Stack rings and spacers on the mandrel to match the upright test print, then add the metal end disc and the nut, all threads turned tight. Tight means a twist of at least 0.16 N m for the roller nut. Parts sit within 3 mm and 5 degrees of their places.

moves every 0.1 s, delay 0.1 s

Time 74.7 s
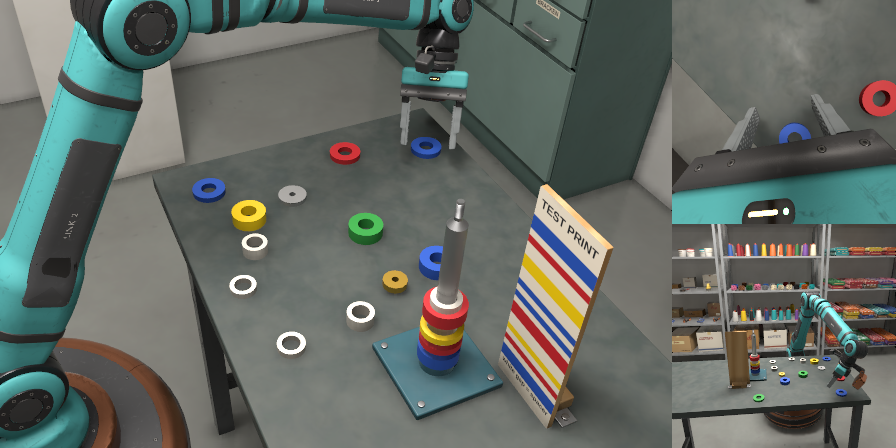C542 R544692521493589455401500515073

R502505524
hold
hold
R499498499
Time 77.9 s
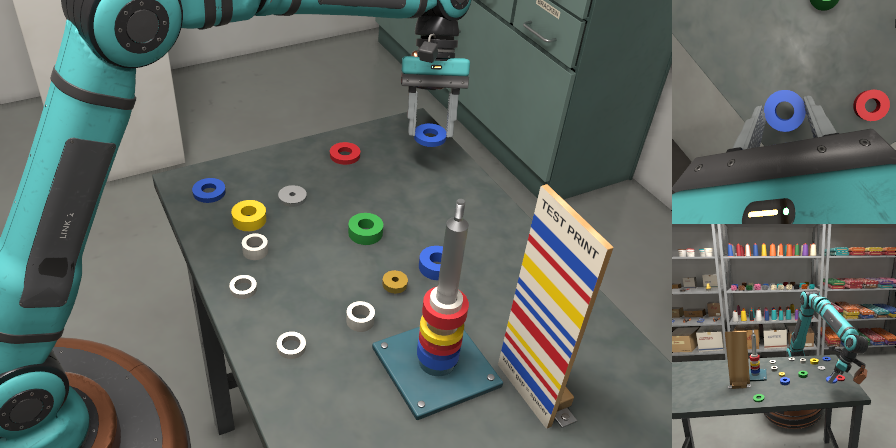C542 R545684516498590456400500505054

R496465446499491500500
R496465446499491500500
R496465446499491500500
R496464446500492500500
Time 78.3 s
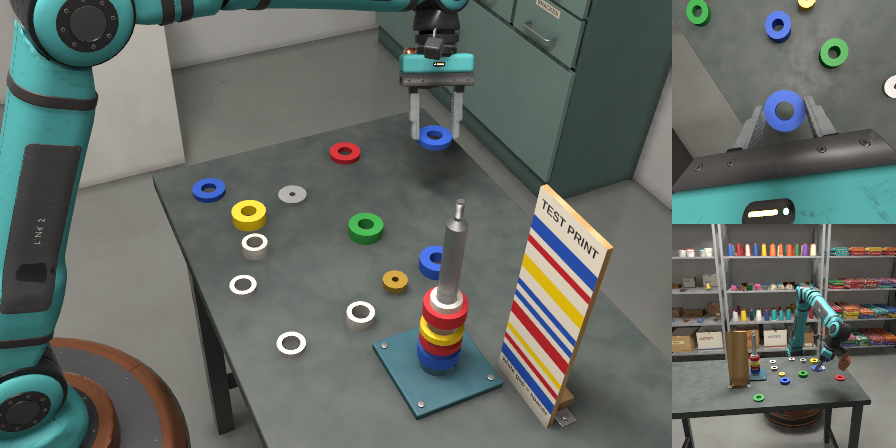C542 R543671496503590456400500493054

R496464447500492500500
R496464447500492500500
R496464447499491500500
R496465447499491500500
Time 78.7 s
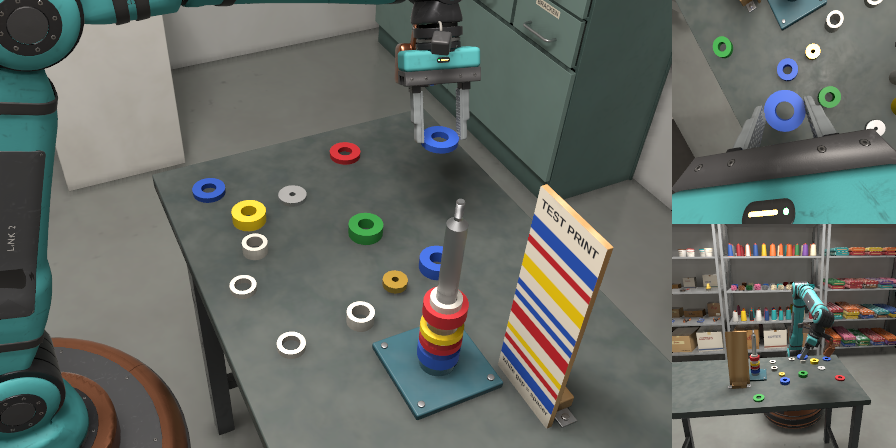C542 R542659476507590456402500483054

R496464447500491499500
R496464446500492499500
R496465446500492500500
R496466447499492500500
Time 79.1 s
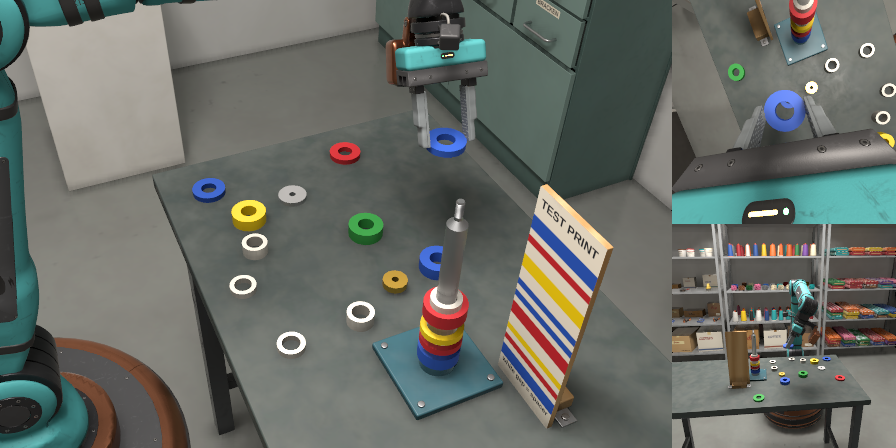C542 R541646456513590458404500472054

R496467446499492500500
R496467446499492500500
R495468445500491500500
R496471444500491499500
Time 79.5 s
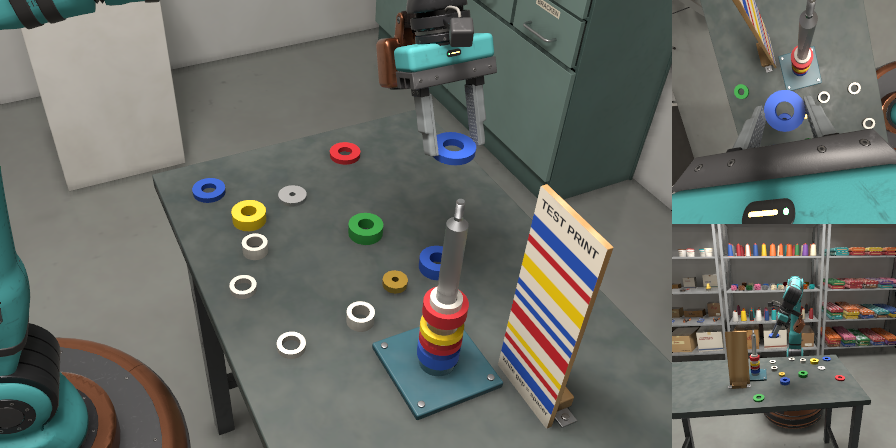C542 R540634436517590459408500461054

R495477442499491499500
R495484442499492500500
R495493450499493500500
R496500461
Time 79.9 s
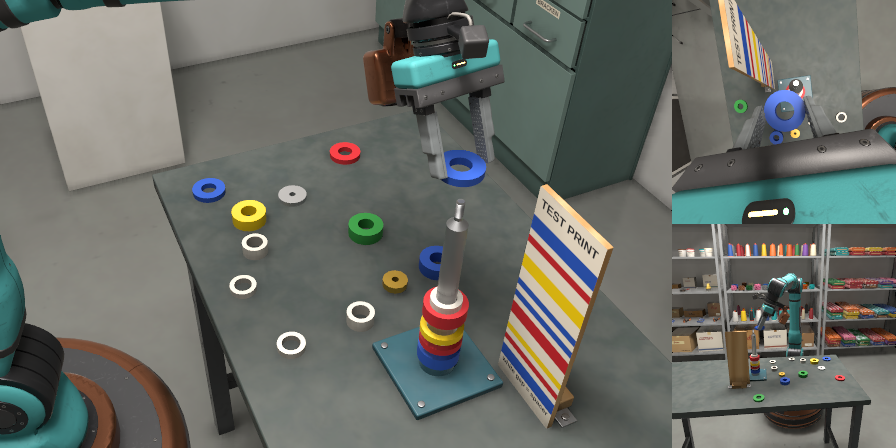C542 R539626414522590461413500451054

R497503478499498500500
hold
hold
hold
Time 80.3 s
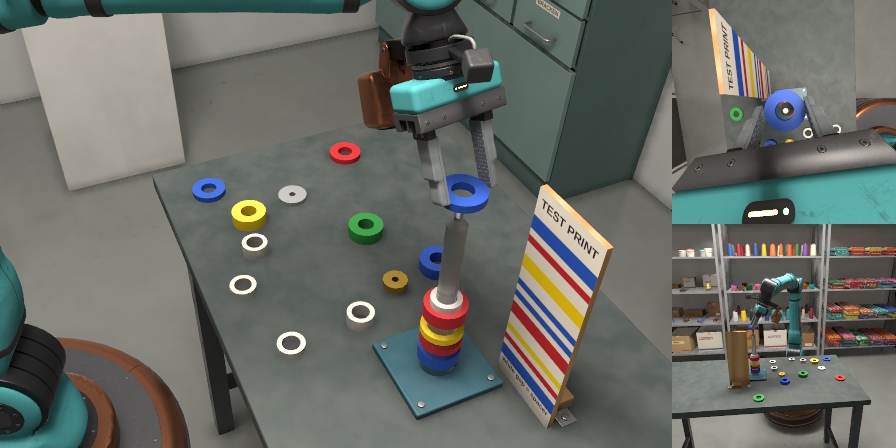C542 R538627406523589461414499448054

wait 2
R499498500
R499504500
R499515500500500499500
R499524500
R498527500499500499500
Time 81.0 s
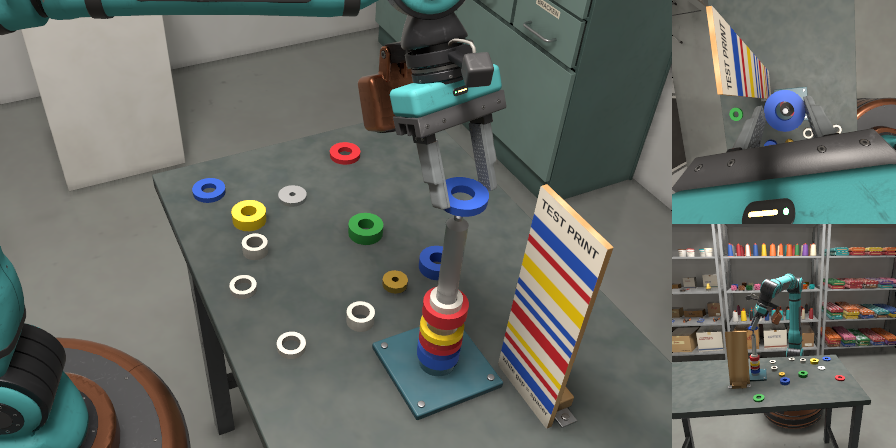C542 R538630406523589461414500448054

R498529500498500499500
R498534501
R499542501
R499553500
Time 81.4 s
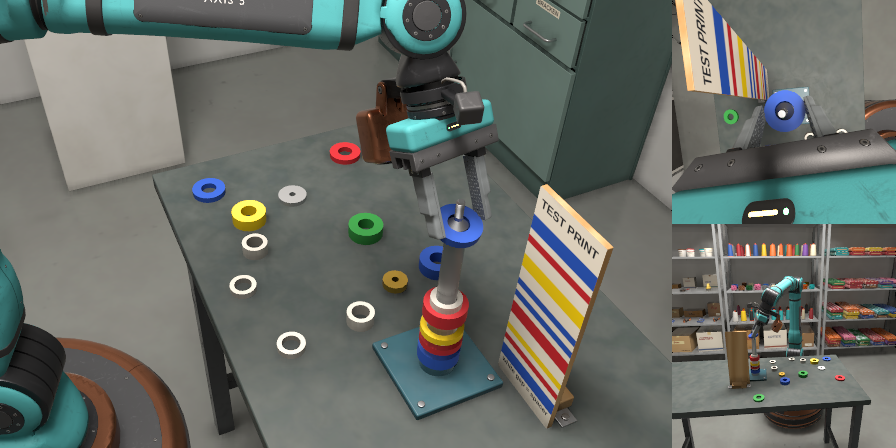C542 R538640406524588459414500448054

R499553500
R499547500
R499536500
R498525500
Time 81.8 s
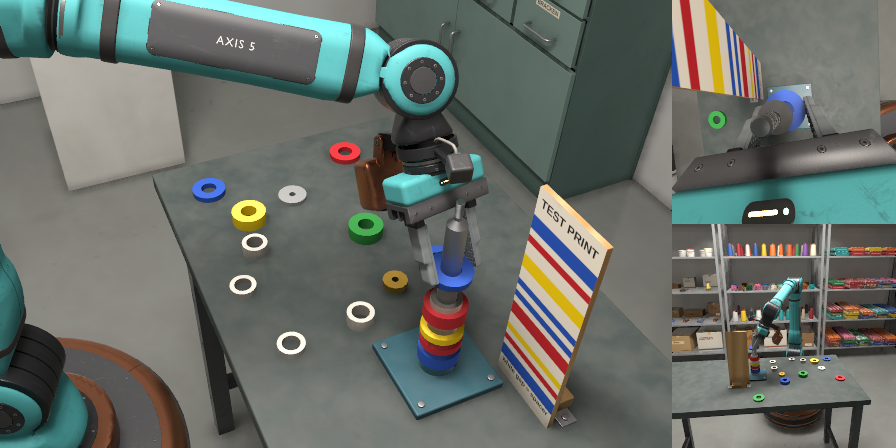C542 R538660406524588460414500449053

R499514500500500499520
R499506500
hold
hold
